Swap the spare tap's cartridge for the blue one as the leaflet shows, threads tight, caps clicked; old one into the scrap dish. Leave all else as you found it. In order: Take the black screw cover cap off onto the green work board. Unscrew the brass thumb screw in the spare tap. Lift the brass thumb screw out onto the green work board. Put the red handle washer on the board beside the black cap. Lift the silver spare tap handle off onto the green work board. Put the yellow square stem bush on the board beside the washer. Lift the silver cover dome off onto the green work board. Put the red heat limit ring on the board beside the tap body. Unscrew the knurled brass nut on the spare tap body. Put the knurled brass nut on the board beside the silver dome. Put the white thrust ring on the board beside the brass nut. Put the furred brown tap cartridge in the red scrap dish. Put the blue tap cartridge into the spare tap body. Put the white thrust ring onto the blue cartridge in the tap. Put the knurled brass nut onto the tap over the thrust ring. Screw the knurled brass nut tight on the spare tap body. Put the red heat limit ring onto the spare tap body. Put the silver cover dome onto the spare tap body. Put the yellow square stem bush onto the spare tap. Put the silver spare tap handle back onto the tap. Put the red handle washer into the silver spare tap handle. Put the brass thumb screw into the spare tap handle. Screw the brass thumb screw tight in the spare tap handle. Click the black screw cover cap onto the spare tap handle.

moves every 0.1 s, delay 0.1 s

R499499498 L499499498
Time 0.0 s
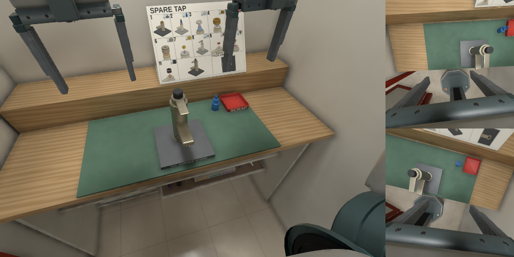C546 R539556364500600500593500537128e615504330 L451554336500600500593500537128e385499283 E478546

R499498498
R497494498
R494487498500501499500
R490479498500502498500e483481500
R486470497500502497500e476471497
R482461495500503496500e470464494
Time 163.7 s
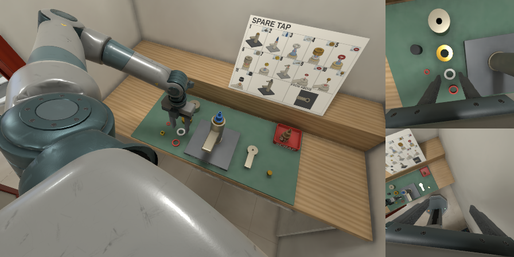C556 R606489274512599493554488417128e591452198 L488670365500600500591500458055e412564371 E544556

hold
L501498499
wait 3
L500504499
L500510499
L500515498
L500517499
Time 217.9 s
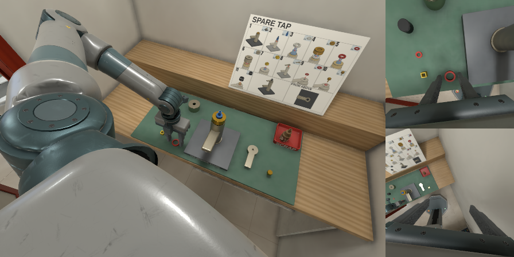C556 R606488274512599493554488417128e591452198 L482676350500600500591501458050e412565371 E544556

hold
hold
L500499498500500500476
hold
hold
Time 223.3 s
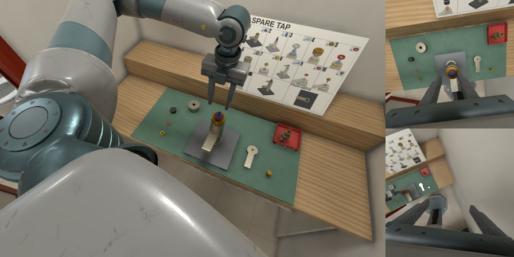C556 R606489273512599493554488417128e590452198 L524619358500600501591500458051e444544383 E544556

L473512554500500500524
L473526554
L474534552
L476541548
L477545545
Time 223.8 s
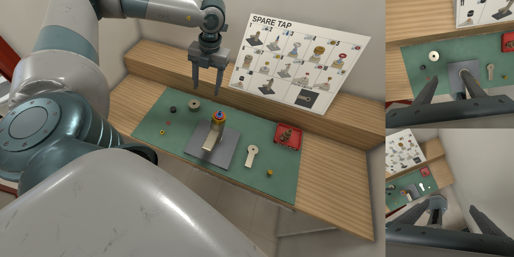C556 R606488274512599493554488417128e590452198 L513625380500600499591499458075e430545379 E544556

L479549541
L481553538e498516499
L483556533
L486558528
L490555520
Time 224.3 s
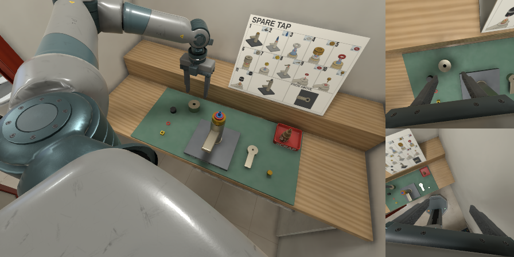C556 R606489273512599493554488417128e590452198 L505648397500600499591500458075e426553378 E544556

L494549512
L497538506
L499527502
L499515500
hold
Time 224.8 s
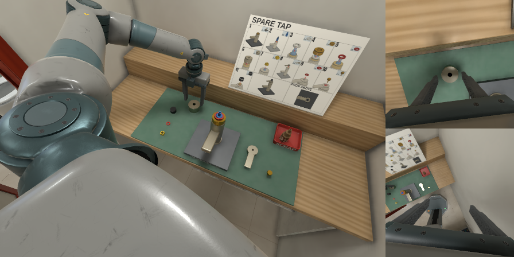C556 R606489273512599493554488417128e590452197 L503666402500600500591500458075e430561378 E544556

hold
hold
hold
L501506498
L501514498
L501521498
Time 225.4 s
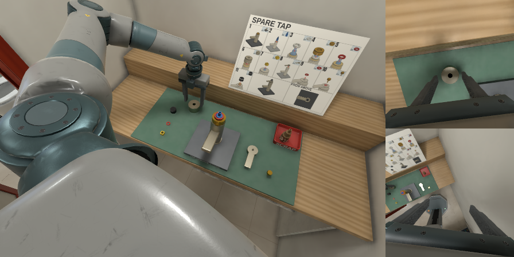C556 R606489273512599493554488417128e591452198 L503667402500600500591500458075e430562378 E544556

L501522499e511509502
L500519499e510507502
L500515499
hold
L500503499
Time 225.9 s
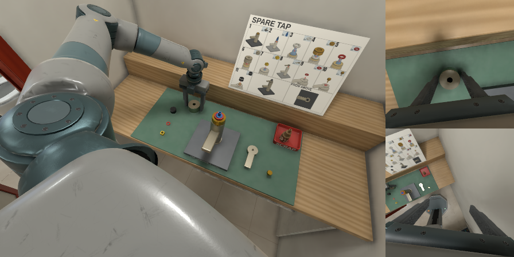C556 R606489273512599493554488417128e590452198 L503676402500600500591500458075e433565379 E544556

L500500499
L500499499500500500460
L500499498500500500460
L500498499500500500460
L500499499500500500490
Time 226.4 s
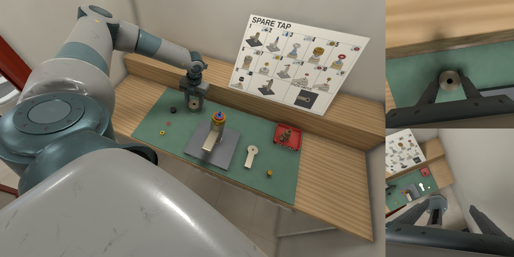C556 R606489273512599493554488417128e590452198 L503677402500600500591500458058e433565379 E544556

L500498499500500500490
L500498498500500500490
hold
hold
L500499499
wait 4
L500489498
L501477498
L502459495
L504445491
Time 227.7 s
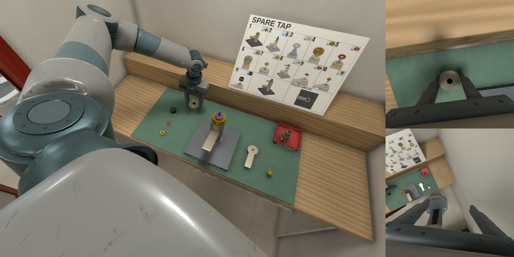C556 R606489273512599493554488417128e590452198 L503674402500600500591500458058e432564379 E544556

L506437484
L509435478e491477499
L512436473500500501500e495476500
L514438469e500479501
L517441464e504479503
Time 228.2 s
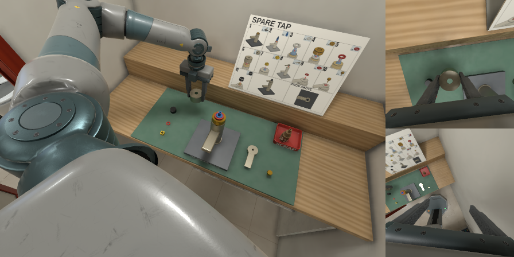C556 R606489273512599493554488417128e591452198 L506650396501600501591500458058e427555378 E544556

L518444460
L520447457
L521449454
L523453451
L524459447
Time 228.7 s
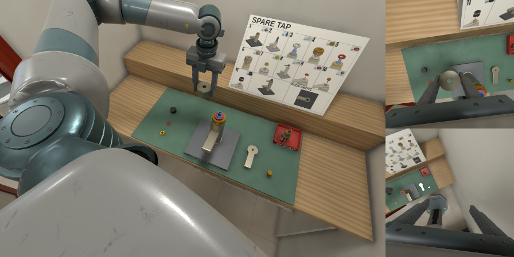C556 R606489273512599493554488417128e591452198 L514627380500600501591500459058e429547379 E544556

L526469444e536484508
L526481444e540486508
L522500452
L516517464
L509524479
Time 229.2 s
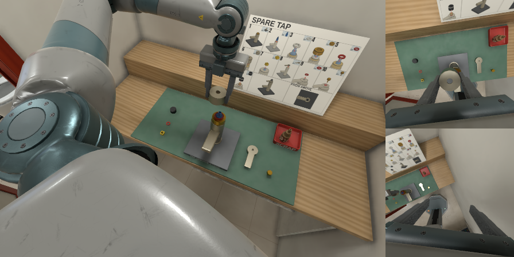C556 R606489273512599493554488417128e590452198 L524616359500600501591501458058e443541382 E544556

L504522490
L500514496
hold
hold
hold
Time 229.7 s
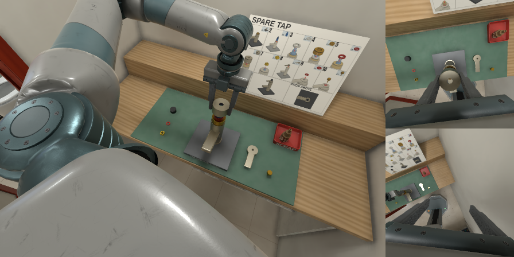C556 R606489273512599493554488417128e590452198 L526624354500600500591500458058e447545383 E544556

hold
hold
L500507499
L500515499
L500522498
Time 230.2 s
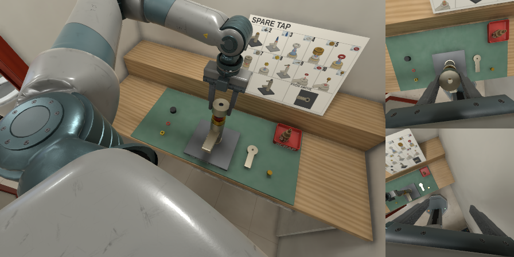C556 R606489273512599493554488417128e590452198 L526624354500600500591500458058e447546383 E544556

L500523498
L500521498
L500516499
L500509499
hold
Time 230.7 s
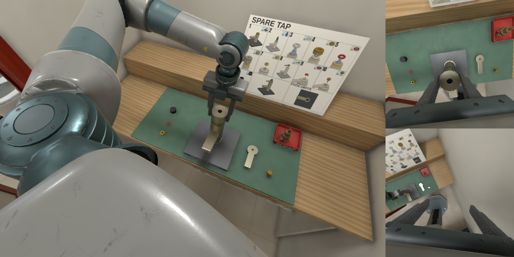C556 R606489273512599493554488417128e590452198 L526634354500600500591500458058e448550383 E544556

hold
hold
L500504498
L500508498
L500512499e505504500
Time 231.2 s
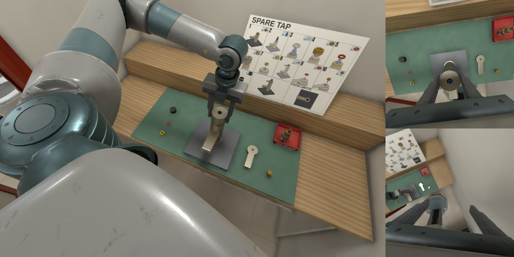C556 R606489273512599493554488417128e590452198 L526635354500600500591500458058e448551383 E544556

L500512499
L500511499
L499512499
L499513499
hold
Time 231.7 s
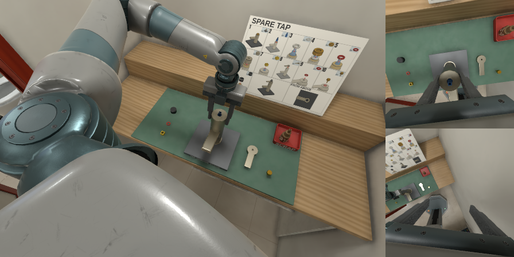C556 R606489274512599494554488417128e591452198 L527639355500600500591500458058e449553384 E544556

hold
hold
L499508499
L499504499
L499500499
L500496498
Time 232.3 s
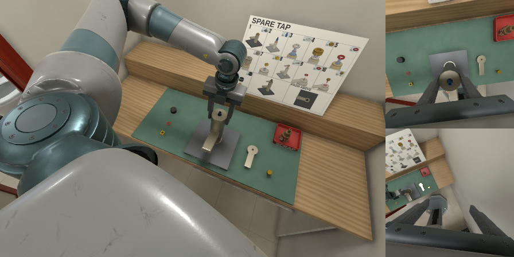C556 R606489274512599493554488417128e591452199 L526638355500600500591500458058e449553384 E544556

hold
L500495498
hold
hold
hold
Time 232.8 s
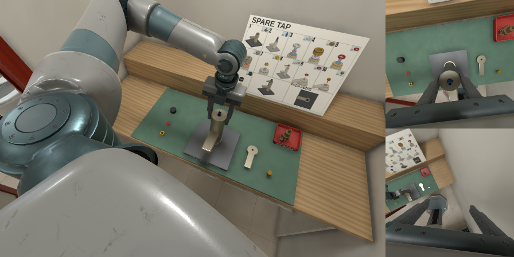C556 R606489273512599493554488417128e590452197 L526638354500600500591500458058e448553383 E544556

hold
L500496498500500500516
hold
hold
L499499499
hold
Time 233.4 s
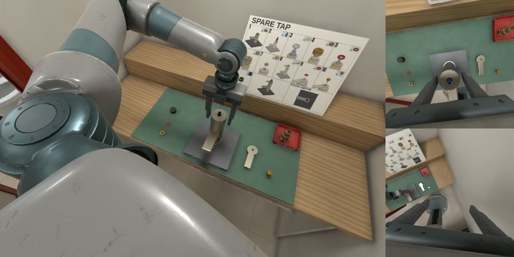C556 R606489273512599493554488417128e590452198 L526637354501600500591500458074e448552383 E544556

hold
hold
L500489498
L500478498
L499460498
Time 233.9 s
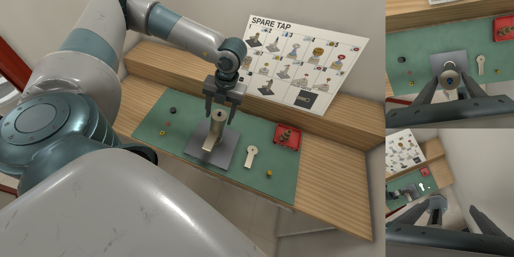C556 R606489273512599493554488417128e590452198 L526636354500600500591500458074e448552383 E544556

L496449499e495474498
L484449501e480475496
L469461503e466482492
L452483505e449497488
L442504506500500501460e437508485
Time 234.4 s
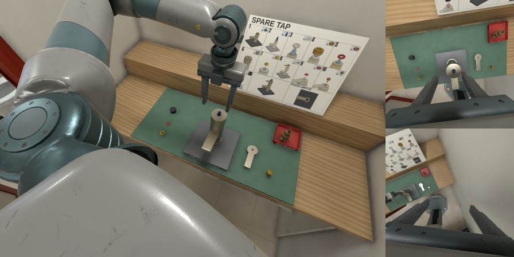C556 R606489273512599493554488417128e590451198 L520618355501600501591500458074e441543382 E544556

Re502499503 L438521508500500501460e435515480
L440532507500500501460e437518478
L443538507
L446541506
L448544506500499500500
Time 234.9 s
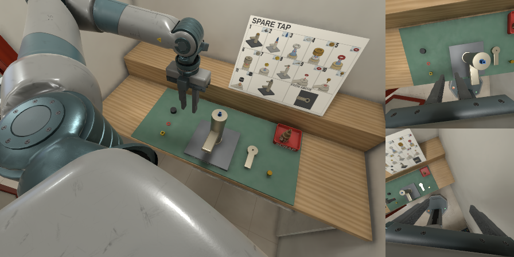C556 R606489274512599493554488417128e591452198 L496629358500600500591500458032e416549373 E544556

L450547506
L452549506
L455552505
L460555504
L465555504
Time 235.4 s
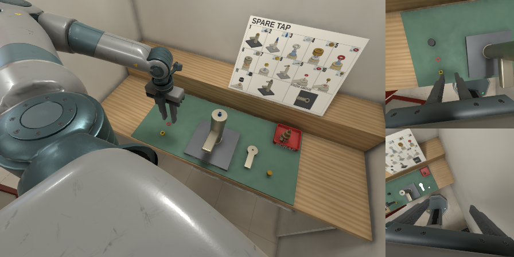C556 R606489274512599493554488417128e591452198 L476650362500600500591500459032e397554362 E544556

L472552503
L479547502
L488537500
L494526499
L498514499
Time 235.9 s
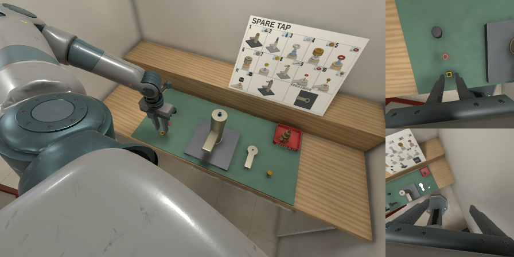C556 R606490274512599493554488417128e591452198 L466670363500600500591500459032e394557360 E544556

L499506499
hold
hold
hold
L500505499
L500510499
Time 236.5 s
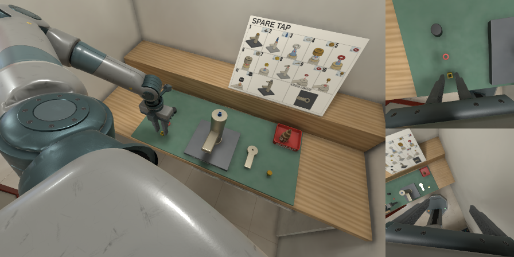C556 R606489274512599493554488417128e591452198 L466673363500600500591500459032e395558361 E544556

L501513498
L501512498
hold
L500503499
hold
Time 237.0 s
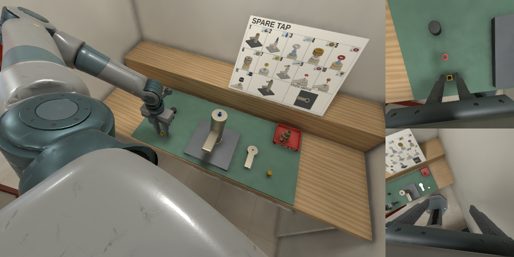C556 R606490274512599493554488417128e591452198 L466678363500600500591500459032e398560362 E544556

L500499499500500500480
hold
L500499499
hold
L500499499501500500495
hold
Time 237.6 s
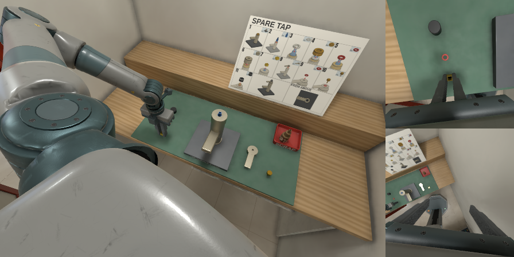C556 R606489274512599493554488417128e591452198 L466678363500600500591500459016e398560362 E544556

hold
hold
L500488498
L502476498
L507458498
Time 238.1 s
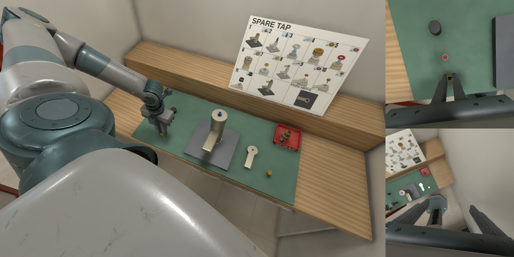C556 R606489274512599493554488417128e591452198 L466678363500600500591500459016e397560362 E544556

L514445496
L523438495499500501500
L531436494
L538438493499501502500
Re500501502 L542440493e530491523
